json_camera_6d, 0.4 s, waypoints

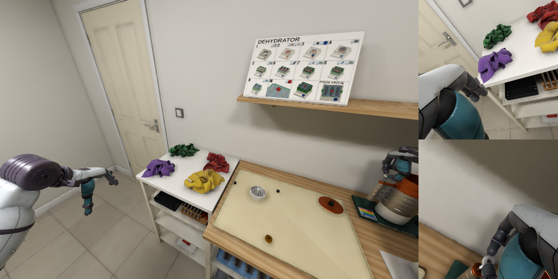R 828 169 646, 0 88 47, 49 -41 77, 6, tips 24 37 134, 27 72 135, 9 55 79. L -443 229 578, 0 88 47, -7 47 -88, 119, tips 21 14 152, 30 -130 154, 6 -130 154. Base. Camera 684, 0 -88 -47
{"right": {"position": [0.828, 0.169, 0.646], "rotation": [-0.869, -0.230, 0.437, 0.494, -0.409, 0.767], "gripper": 0.006, "thumb": [0.024, 0.037, 0.134], "index": [0.027, 0.072, 0.135], "middle": [0.009, 0.055, 0.079]}, "left": {"position": [-0.443, 0.229, 0.578], "rotation": [0.997, 0.037, -0.061, -0.071, 0.467, -0.881], "gripper": 0.119, "thumb": [0.021, 0.014, 0.152], "index": [0.030, -0.130, 0.154], "middle": [0.006, -0.130, 0.154]}, "base": [0.000, 0.000, 0.000]}

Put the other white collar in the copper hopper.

{"right": {"position": [0.828, 0.173, 0.648], "rotation": [-0.869, -0.230, 0.438, 0.495, -0.400, 0.772], "gripper": 0.000, "thumb": [0.025, 0.042, 0.132], "index": [0.028, 0.068, 0.134], "middle": [0.009, 0.055, 0.079]}, "left": {"position": [-0.443, 0.228, 0.579], "rotation": [0.997, 0.037, -0.061, -0.071, 0.467, -0.881], "gripper": 0.119, "thumb": [0.021, 0.014, 0.152], "index": [0.030, -0.130, 0.154], "middle": [0.006, -0.130, 0.154]}, "base": [0.000, 0.000, 0.000]}
